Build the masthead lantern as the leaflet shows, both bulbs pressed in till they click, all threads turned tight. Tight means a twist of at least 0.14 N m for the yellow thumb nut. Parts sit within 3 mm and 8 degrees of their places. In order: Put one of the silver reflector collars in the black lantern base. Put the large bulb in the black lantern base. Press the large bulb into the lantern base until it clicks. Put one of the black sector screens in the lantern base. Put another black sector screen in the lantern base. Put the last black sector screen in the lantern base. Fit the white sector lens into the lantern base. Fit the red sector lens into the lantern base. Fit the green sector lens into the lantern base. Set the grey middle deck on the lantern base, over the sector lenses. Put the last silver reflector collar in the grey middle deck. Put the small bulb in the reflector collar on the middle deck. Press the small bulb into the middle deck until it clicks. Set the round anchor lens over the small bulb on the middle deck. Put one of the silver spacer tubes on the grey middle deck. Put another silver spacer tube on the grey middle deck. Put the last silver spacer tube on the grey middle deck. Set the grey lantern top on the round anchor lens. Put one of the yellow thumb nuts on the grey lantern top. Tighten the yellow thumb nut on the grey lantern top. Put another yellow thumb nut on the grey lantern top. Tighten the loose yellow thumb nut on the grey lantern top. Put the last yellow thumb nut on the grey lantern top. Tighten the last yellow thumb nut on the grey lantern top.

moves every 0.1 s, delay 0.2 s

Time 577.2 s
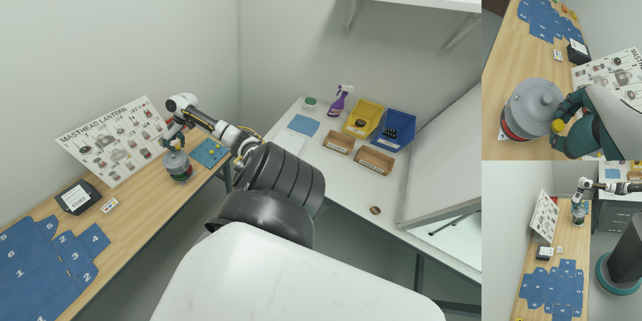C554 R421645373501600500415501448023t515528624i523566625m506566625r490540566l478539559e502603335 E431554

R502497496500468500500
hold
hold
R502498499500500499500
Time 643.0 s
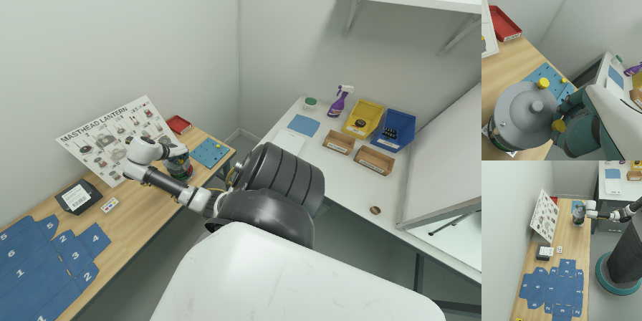C554 R429646353500600500546500589013t514533624i523560625m506561624r489543556l478542551e480626291 E431554

R501498498500496500500t500502500i500499500m500499500r500499500
R502498498500485500500t500498500i501502500m501503500r500499500
R502499499500468500500t499497500i500503500m500503500
R503499499500453500500
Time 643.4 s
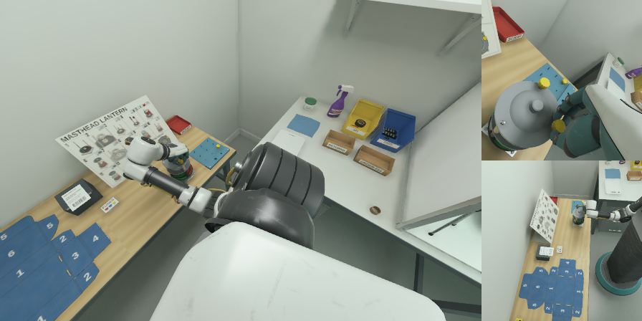C554 R429645353500600500542500591015t515531624i523562625m506561625r490542556l478542551e481627291 E431554

R502498500500447500500
R501498500500446500500
R500498500500446501500i500499500
R499498499500445501500
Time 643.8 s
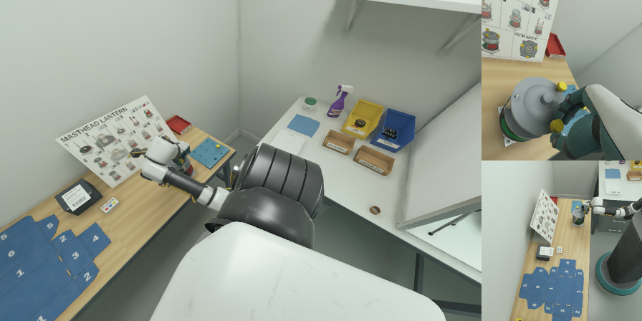C554 R429645354501600500481500598020t515529624i523564625m506564625r490542556l478542551e495630293 E431554

R498498499500446500500m501501500r500500501l500499501
R498499498500445500500
R498499498499446501500r500500501
R499498498499447501500
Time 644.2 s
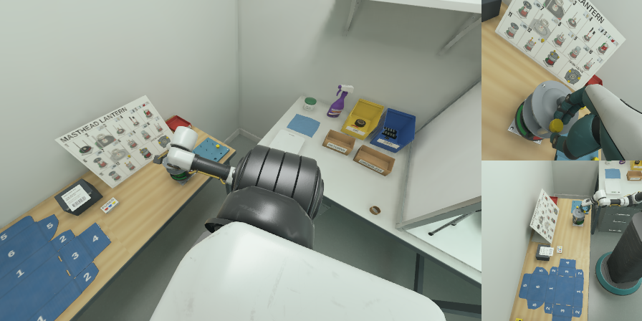C554 R428645354501600501419500559020t514529624i524564625m506564625r490542557l478541551e517623310 E431554

R499498499499450500500
R498498499499452500500
R498498499499452500500
R498498499499451500500r500500501l501500501
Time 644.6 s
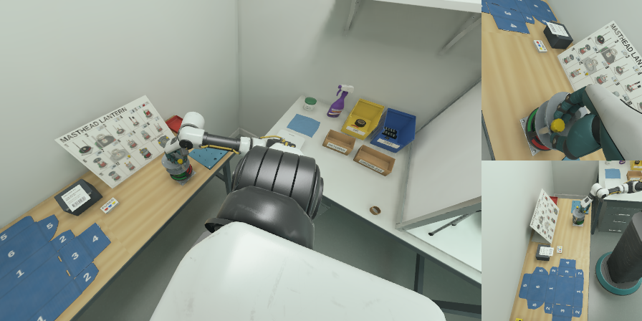C554 R428646353501600501400501492021t514529624i524564625m506565625r490542557l478541552e527606330 E431554

R499498498499449500500i500501500r500500502
R500498497499449500500r500499502l501500502
R501498497499464501500t500499500
R500498498r500499501
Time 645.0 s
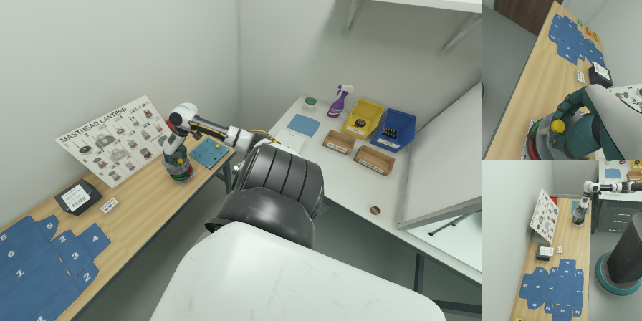C554 R428646353500600501427501431021t514529624i524564625m506565625r490542559l478541553e515605334 E431554

Rr500500501
hold
hold
R500498499501503499500t501504500i500496500m500496500r500499506l500498506
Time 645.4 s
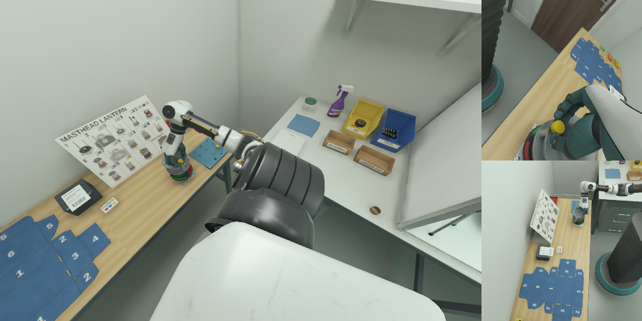C554 R428645353499600500445499416022t514528624i524565625m506565625r490541560l478541554e505606333 E431554

R500498499501509499500
R501499498500525500500t501500500i500501500m500501500
R502499497500541500500t502514496i499495498m499496498r500501500l501501500
R503499497500549500500t504531487i498486494m499487493r500500497l501501498
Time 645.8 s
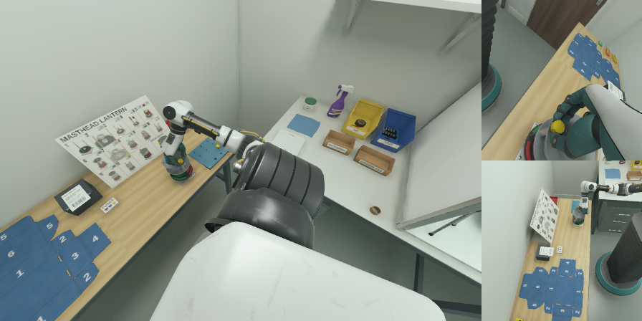C554 R428645353501600500438501422018t515529624i524562625m507562625r490540566l478539559e507606333 E431554

R501498496500549501500t507545474i497478490m499478488l501500497
R499497496500547501500t509546470i496476488m499476486r500500497l501500497
R498497497501547501500t509546471i495476489m500474486r500500497
R497497497501549501500t508543473i494479490r500500497l500500498
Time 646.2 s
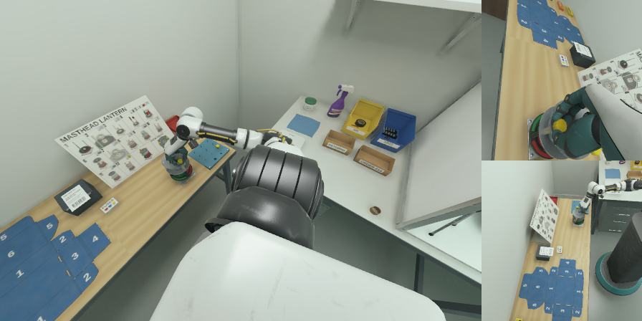C554 R429646352501600500403501474010t514535622i525558623m503562624r490540563l479539557e524603334 E431554

R497497498501551500500t507540476i495481491m501477488r500500497l500500498
R497497499500554500500t506535482i495484493m500480490l500500498
R496497499501555500500t504528487i494490496m501484493r500501497l500501498
R496497501501555500500t502520492i495497499m503487495l500501498
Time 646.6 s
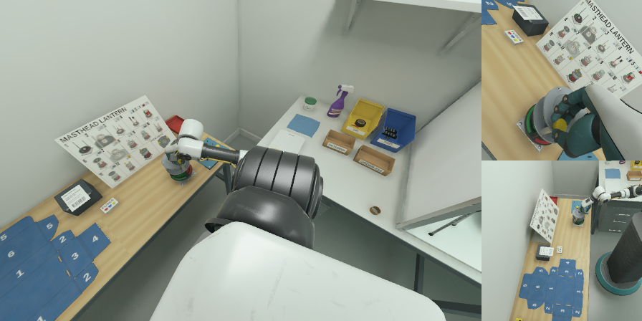C554 R428646352501600500408501540007t516536622i528553622m503562624r490540560l479539554e526613322 E431554

R498498502501555499500t500511496i498498499m504490496r500501497l500501498
R498498502500555499500t500506498i498500500m503492497
R499498502500555499500t500504499i498501500m503494497r499501499l500501499
R501498502501555499500t500505499m502492497r499502499
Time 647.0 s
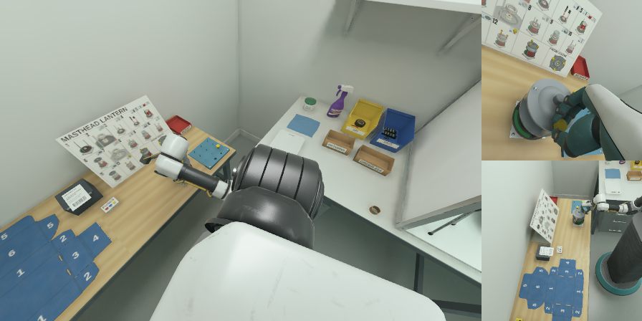C554 R428646353500600500460500592010t515535623i525556624m504563626r490541557l478541552e507629300 E431554

R503498500501554499500t500510497i499499500m500489495
R504497499501545499500t501520493i498496499m500486494r500501500
R504497498500526499500t502528488i498489496m499483492
hold
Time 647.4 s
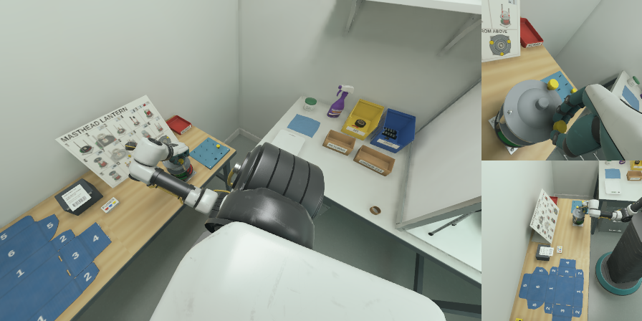C554 R428646354499600500532500595013t516533624i523559624m506563625r490543556l478542551e486628290 E431554

Rt500527489
Rt499526489
R501498498500500500500t499523491i498490497m500485493
hold
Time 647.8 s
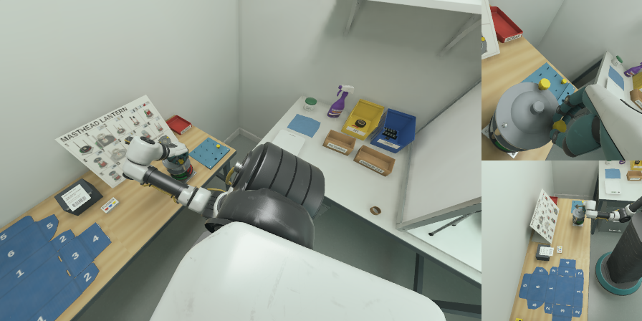C554 R429646353500600500546500589012t517533624i524558624m506562625r490543556l478542551e481626290 E431554

Rt498524491m499485493
Ri498491496
R500498499500500500500
hold
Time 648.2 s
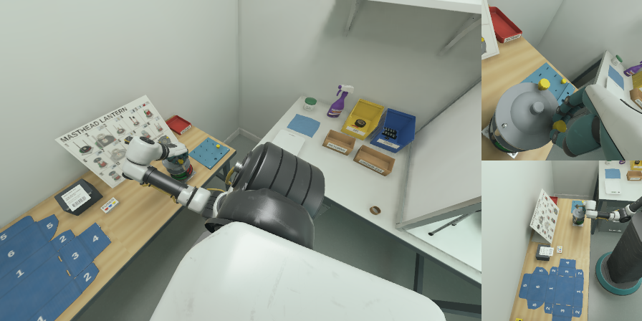C554 R428646354500600501546500589012t517533624i524558625m507562625r490543556l478542551e480626291 E431554

hold
hold
hold
R501498499500500500500
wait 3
R502498498500496500500t499515495i499495499m500490496
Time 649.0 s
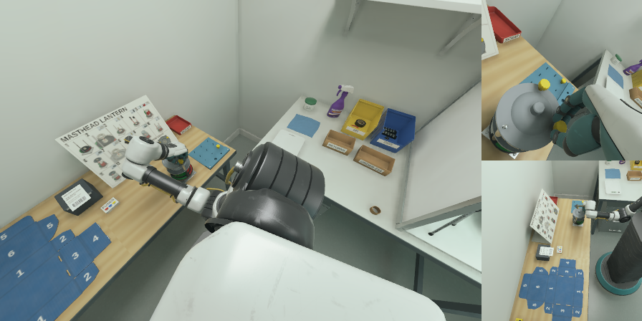C554 R428646354499600501547500588012t516533624i523558624m506562625r490543556l478542551e480626291 E431554

R503498497500489499500t500503500i500499500m500498500
R504498497500473499500t500498500i500502500m500502500
R505499498500457499500t499497500i500503500m500504500
R505499498500448500500t498497499i500503499
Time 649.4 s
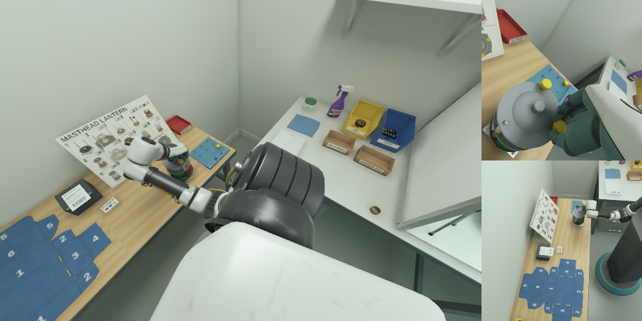C554 R428645354500600500538500592014t517532625i524559625m506563626r490543556l478542551e481627291 E431554

R503498499500446500500m500501500
R500498500500445500500
R498498500500445500500i499499500
R498498498500444500500
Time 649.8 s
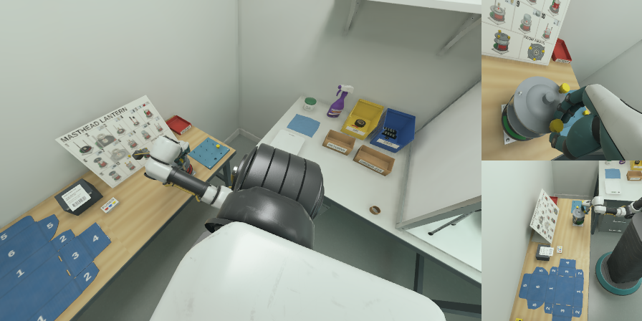C554 R429646354501600500471500596021t516529624i524563624m506566626r490543556l478542551e498630294 E431554

R498498498499445501500
R498498497499445501500
R498498497499446501500i500499500
R498498497499448500500
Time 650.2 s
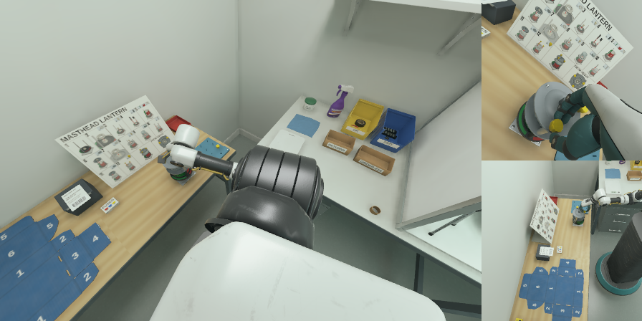C554 R428646354501600501414501551021t516528624i523563625m506565626r490543556l478542551e520621314 E431554

R498498498499451500500m500501500
R498498498499452501500
R498498498499451501500i500498499
R499498498499449501500
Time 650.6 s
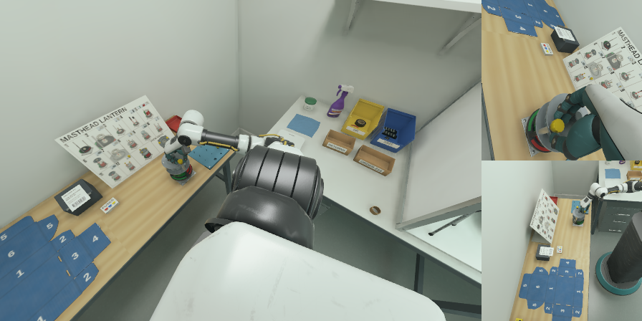C554 R428646354501600501401502484021t516528624i523563625m506565625r490543556l478542551e526605331 E431554

R500498497499447500500
R500497496499457500500
R500497497499477500500i500498499
R500498498500493500500i500499500
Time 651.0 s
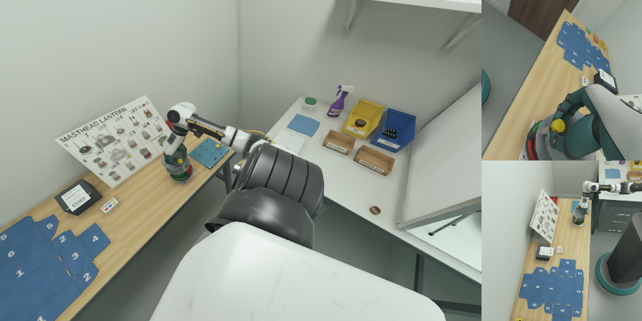C554 R428646353500600500435501424021t516528624i523563624m506566625r490543556l478542551e512605334 E431554

Ri500501501
hold
Rt499499501i500499501m500495500r500497510l501498509
R500498499500503500500t501519495i499493498m500490496r500497509l501498508
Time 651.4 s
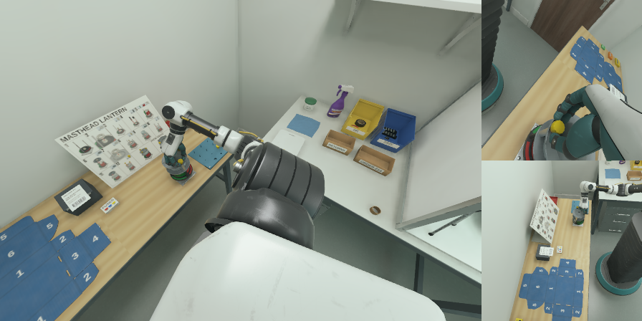C554 R428646353500600500444500417021t516528624i523562625m506566625r490543556l478542551e505607333 E431554

R500498499500509500500t504539482i497482493m499481491r500499504l501499503
R501499498500525500500t508551468i496475488m499477486r500500497l500500498
R501498497501541500500t508548470m499478488r500500497
R501498496501549500500i496474488r500500497l501501498
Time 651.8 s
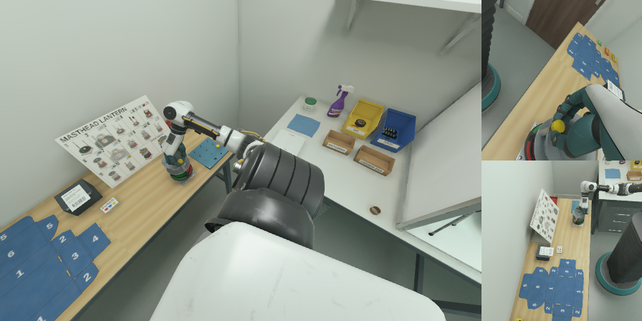C554 R428646353501600500437500422013t515532623i523560624m506559623r490540563l479539557e507606333 E431554

R500498496500549501500t507543474i495477489m501480489r500501497l501501498
R499498496500548501500t505537480i496482492m501483492l500501498
R498498496500549501500t504531486i496486494m502487494r500501497l500500498
R497498497500550501500t503523491i496490496m502490496l500500498
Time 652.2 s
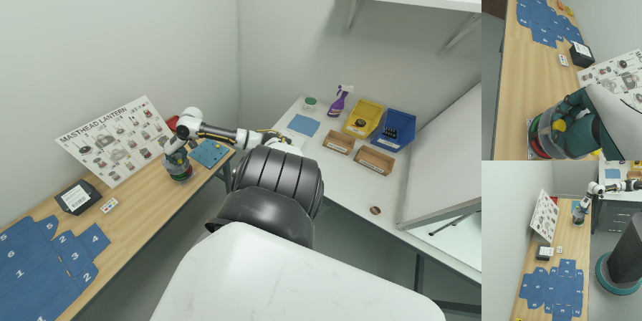C554 R428646353501600500403501475010t515534623i526558624m503559624r490541559l479540554e524603334 E431554

R497498497500552501500t503515495i498494498m502493497r500501498l500501498
R497498498501554500500t503511497i498496499m501495499
R497498498501555500500t503509498i498497499m501496499r500501499l500501499
R497498499500555499500t503510497i498496498r499501499
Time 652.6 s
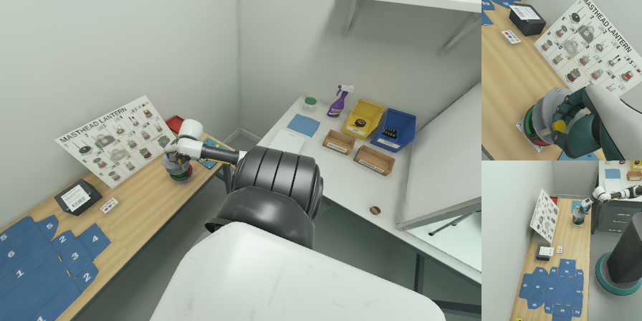C554 R428646352500600500409500542012t514533623i524559625m505561624r490542557l478541552e526614322 E431554

R498499499500555499500t504514496i498493498m500492497
R498499499500555499500t505519493i498491496m500490495
R498499499500555500500t505525490i497488495m500487494r500501500
R499498499500555499500
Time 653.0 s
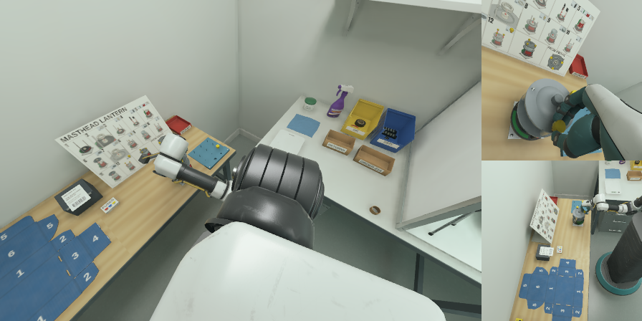C554 R428646353500600500462500592013t514532624i524559625m505561625r490542556l478542551e505629299 E431554

R501498499500555499500t506528488i497486494m500486493
R501498499501543499500t506529487m500485493
R502498498501524499500
Rt506527488
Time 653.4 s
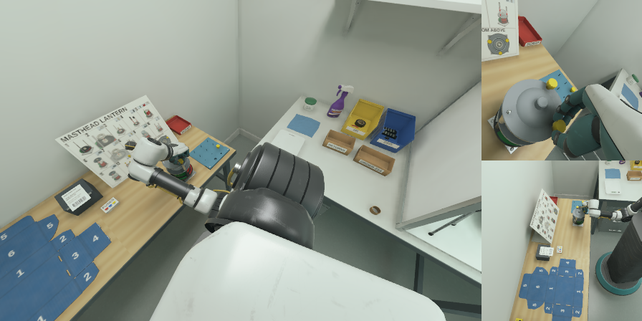C554 R428646353499600500534500594012t514533623i523559624m505561624r490543556l478542551e485628290 E431554

Rt506526490i497487495m500486494
Rt505524490i498488495m500487494
R501498498500500500500t505522492i498489496m501488495
Rt505522491i498488495
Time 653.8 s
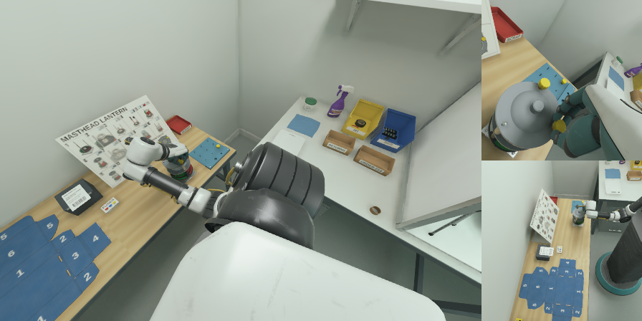C554 R428646353500600501545500589012t515533623i523559624m505561624r490543556l478542551e480626290 E431554

hold
hold
R501498499500497500500t503519493i497490496m499490495
R501498499500491500500t501508498i498496499m500496499
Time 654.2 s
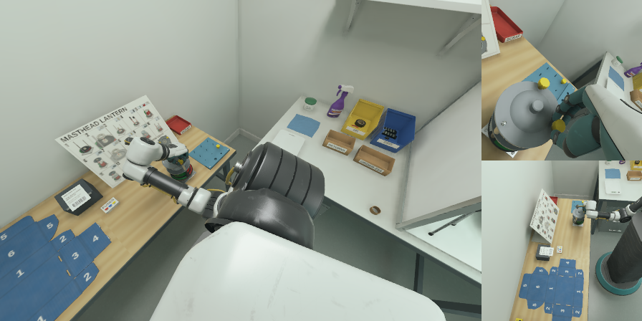C554 R428646353500600500545500589012t516533623i525559624m506561624r490543556l478542551e480626290 E431554

R502498499500473500500t500499500i500501500m500501500
R504498500500454500500t500498500i500503500m501503500
R503499500500442500500t499497500i500503500m501504500
R502498500500440500500i500502500
